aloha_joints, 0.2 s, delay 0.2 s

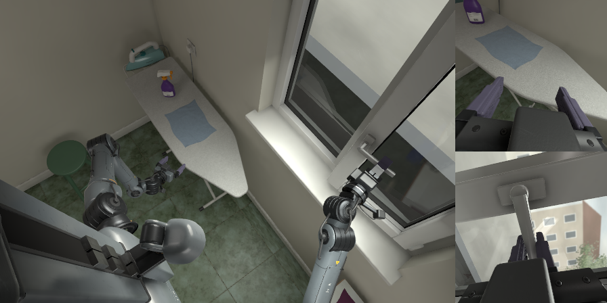R joints 72 23 -45 80 -10 -45 -33, 809 -134 1668, 99 13 0, 0 0 100, 19. L joints 35 68 -122 95 64 -48 88, 348 528 1050, 75 43 -50, 50 -87 0, 94. Torso joints 740. Base. Camera 221 -185 2518, 24 37 -90, 82 -57 -2
[0.617, 1.190, -2.123, 1.664, 1.117, -0.838, 1.544, 1.00, 1.252, 0.409, -0.791, 1.399, -0.177, -0.783, -0.571, 0.21, 0.740, 0.000, 0.000, 0.000]

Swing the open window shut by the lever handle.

[0.617, 1.191, -2.123, 1.665, 1.116, -0.837, 1.544, 0.99, 1.308, 0.343, -0.872, 1.272, -0.046, -0.808, -0.617, 0.00, 0.740, 0.000, 0.000, 0.000]
